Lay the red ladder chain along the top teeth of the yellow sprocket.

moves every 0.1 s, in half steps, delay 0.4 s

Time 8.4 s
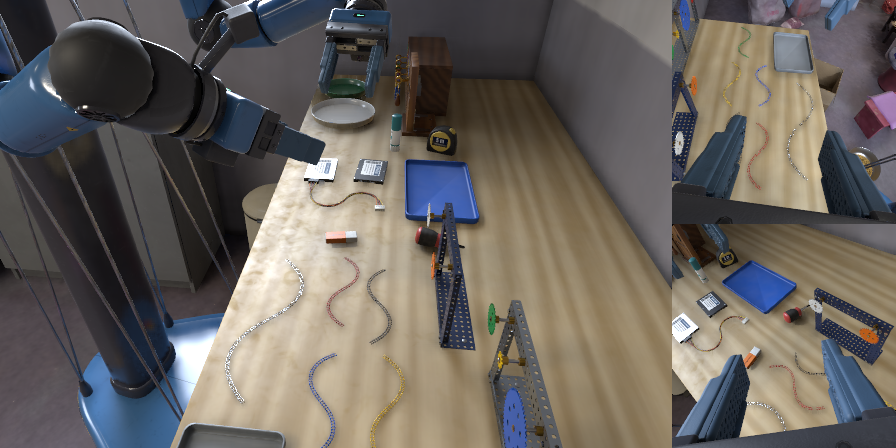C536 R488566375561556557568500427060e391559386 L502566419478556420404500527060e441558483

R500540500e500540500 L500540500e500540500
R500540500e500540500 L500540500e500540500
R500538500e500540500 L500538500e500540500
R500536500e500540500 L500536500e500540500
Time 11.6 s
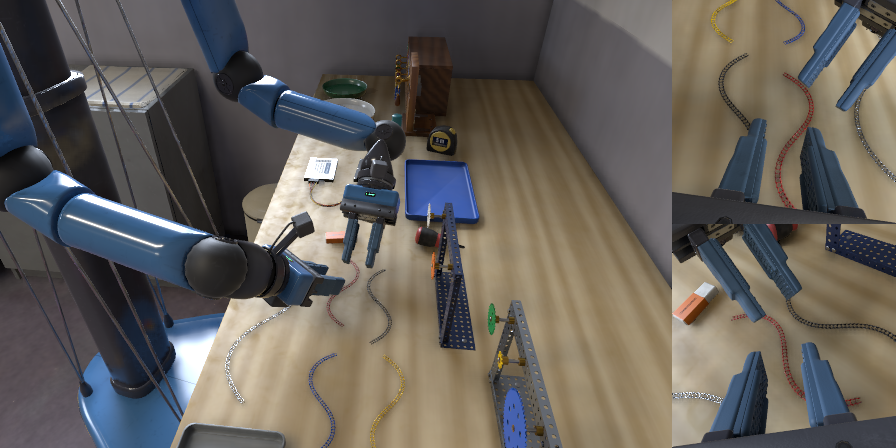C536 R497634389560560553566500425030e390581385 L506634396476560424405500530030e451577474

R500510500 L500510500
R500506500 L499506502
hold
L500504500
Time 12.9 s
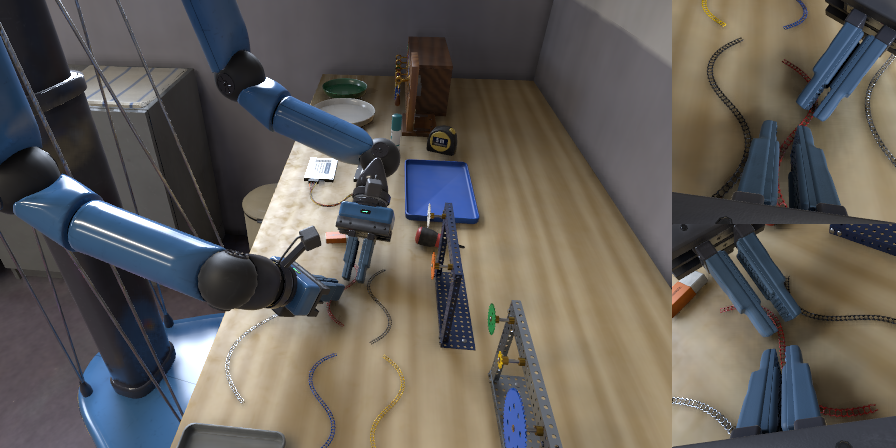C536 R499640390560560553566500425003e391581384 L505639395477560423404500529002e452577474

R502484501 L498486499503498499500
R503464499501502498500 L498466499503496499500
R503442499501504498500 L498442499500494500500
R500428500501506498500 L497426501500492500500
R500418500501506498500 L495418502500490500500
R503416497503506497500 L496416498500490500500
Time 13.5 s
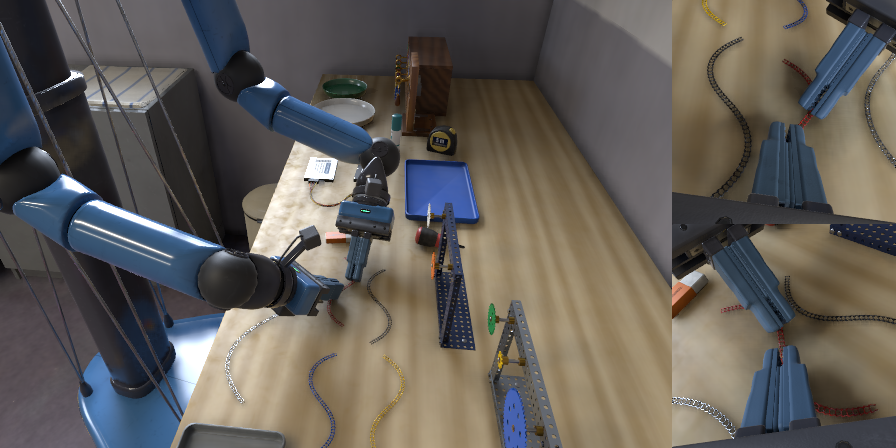C536 R499637390560560553566500425003e390581384 L505637395478561424404500528002e450578475

R510420487503506497500 L502418490500490500500
R516424474503508497500 L510424478499488502500
R523436453502508496500 L519436458499488502500
R531450437502508496500 L525450439500486500500
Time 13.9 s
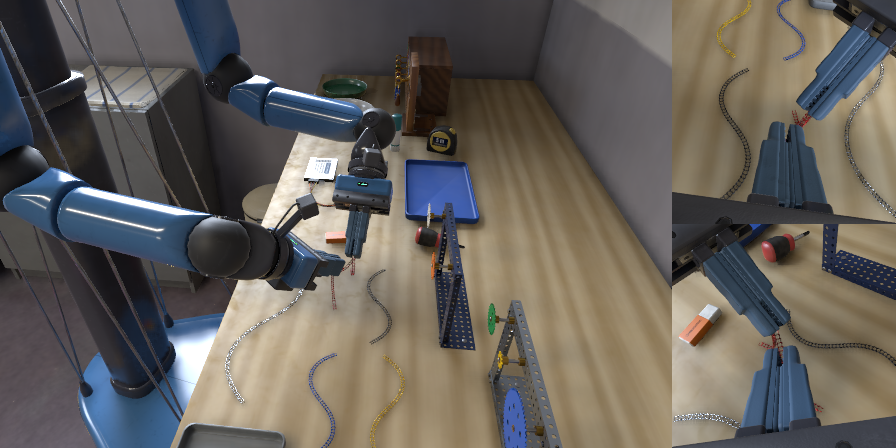C536 R499621390563559551563500422003e387580386 L505621395483561422402500521002e443579478

R537468422503508497500 L529468425500486500500
R539482414503508499500 L532482420500488500500
R539488412501508498500 L534488419500488500500
R540490415502508496500 L534490419500486500500
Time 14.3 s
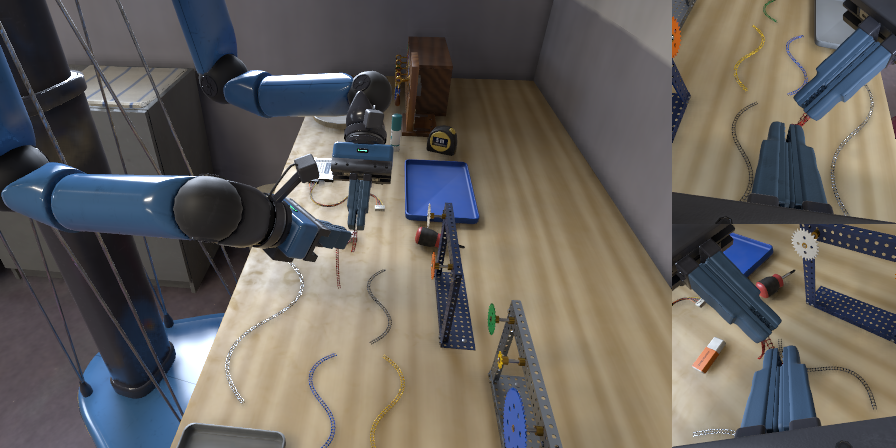C536 R503606382567556548558500419003e392581384 L508606389490561421401500512002e446579475

R540490417502508496500 L534490419501486498500
R539488414501508498500 L534490419501486498500
R539488414501508498500 L532488418500486500500
R540488415500508496500 L532490418500486500500
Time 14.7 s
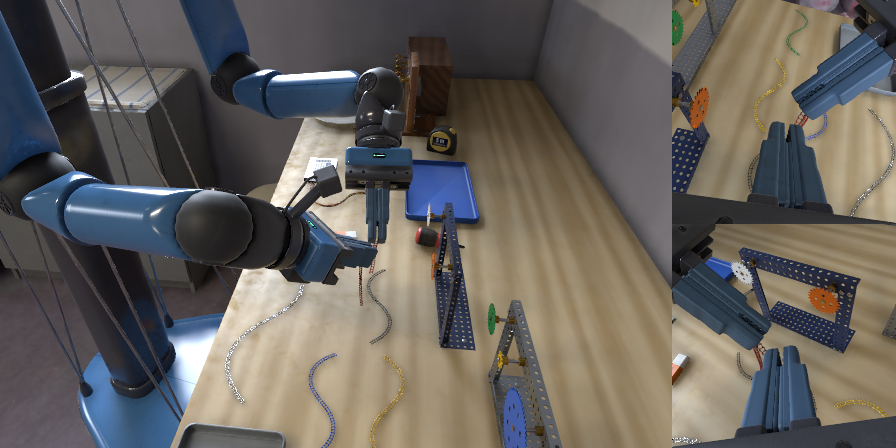C536 R512602363571554545553500415003e404580377 L515602371497561421400499503002e454575465

R539490419500510496500 L533490421500488500500
R534490423501508498500 L531492426501488498500
R528492438501506498500 L524492441501490498500
R521494454501506498500 L517494457500492500500
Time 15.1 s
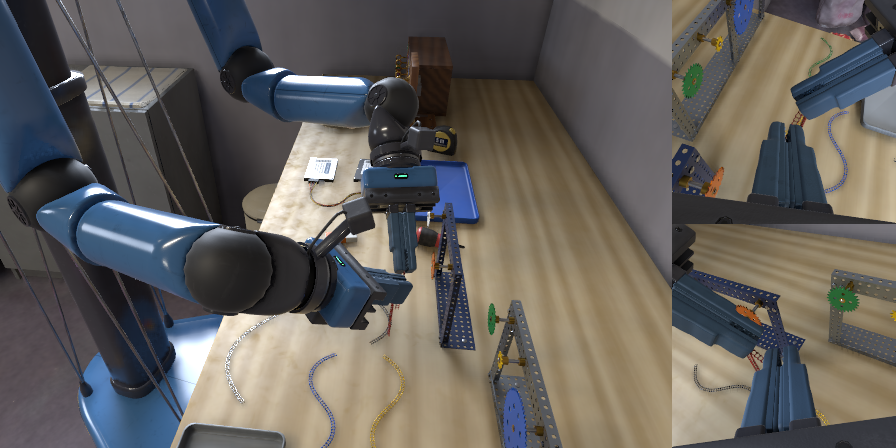C536 R521599345575552542549500413003e415577367 L522599353506561421400499492002e462568452

R513496471 L511496474
R507494484 L507498485
R502498495 L503498493
R501498498 L501498498501498498500
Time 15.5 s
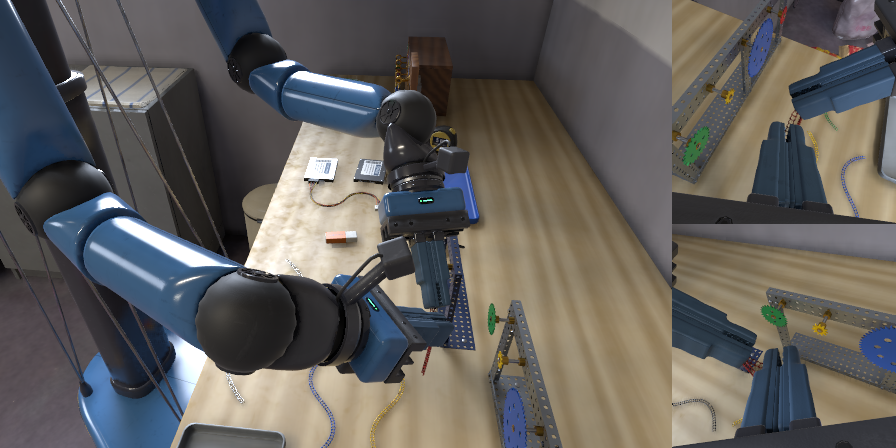C536 R528598329578550538544500410003e422573359 L528598338512562422401500485002e468560442

hold
hold
hold
hold
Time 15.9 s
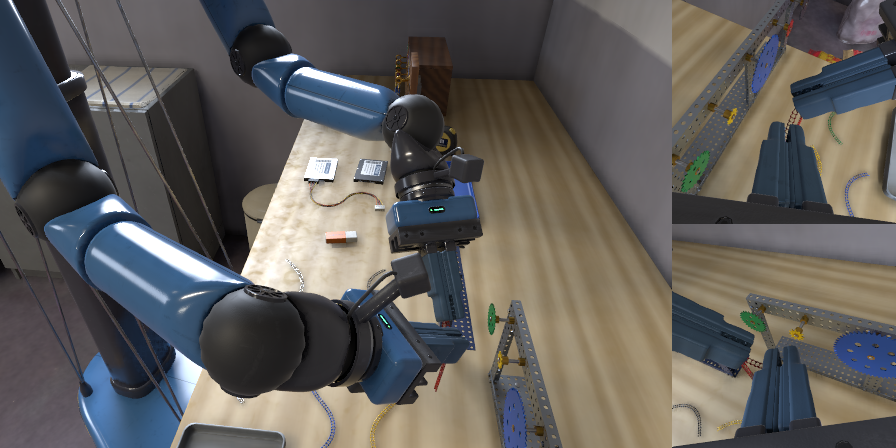C536 R529597326578550537543500410003e424572357 L530597335513562422401500483002e469558440

hold
hold
hold
hold
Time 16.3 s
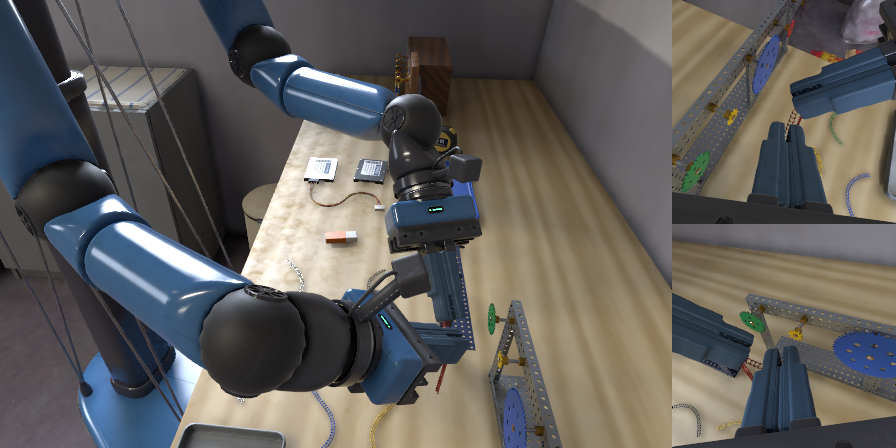C536 R529597326578550537543500410003e424572357 L530597335514562423402500483002e468558440

hold
R516500498 L516502498
R532502497 L532502497
R543504497 L546502495
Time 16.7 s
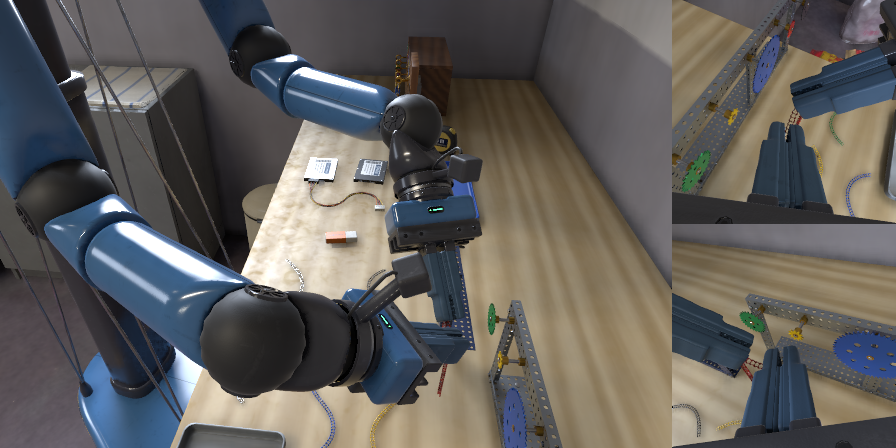C536 R529597326578550537543500410003e424572357 L530597335514562423402500483002e468558440

R546506495 L552504493
R542504495 L546502496
R532504497 L532502497
R519506497 L521504498
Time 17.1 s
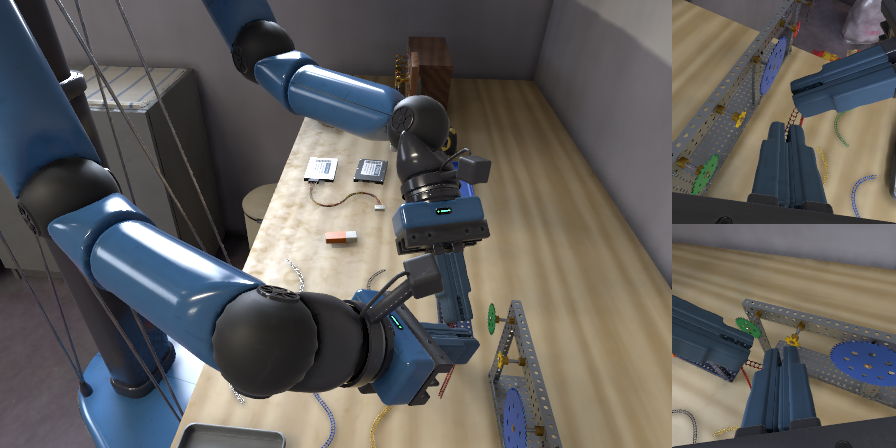C536 R534597326578550537543500410003e428570355 L534598334514562423402500483002e473553437

R509506500 L511506500
R504510502 L504508502
R502512501 L502510501
R500514500 L500510500
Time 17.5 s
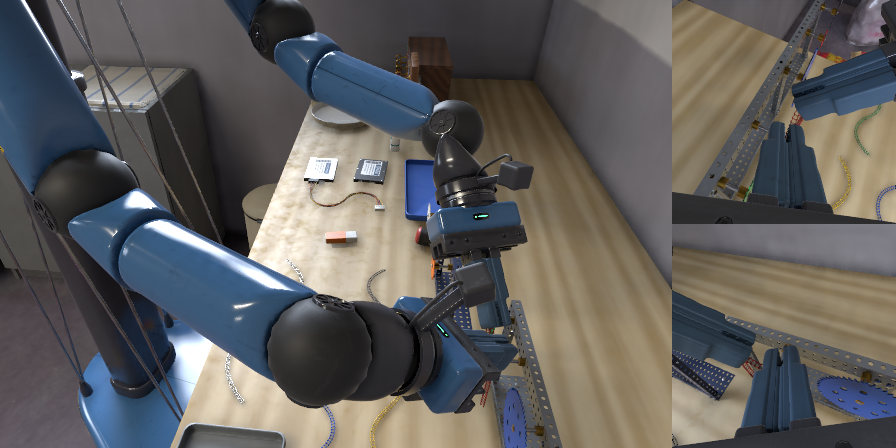C536 R543599325578550537543500410003e434566352 L543599333514562423402500483002e480544433

R500512500 L500508500
R499512502 L500510500
R499512502 L500508500
R499512502 L499508502
